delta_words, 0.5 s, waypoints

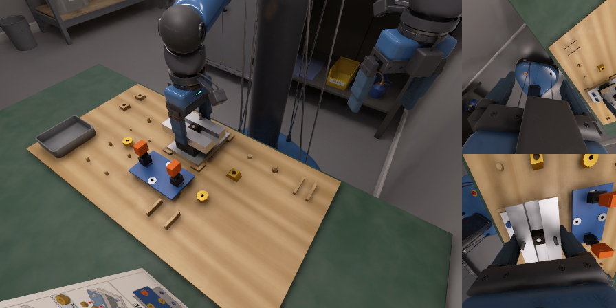R -80 404 443, 0 100 0, -57 -1 -82, 76. L 284 279 384, 0 100 0, -100 0 -10, 94. Base. Camera 481, 1 74 67, 100 -2 0

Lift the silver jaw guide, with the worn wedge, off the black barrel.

R left 4 up 64 close 10 L right 0 B500500500
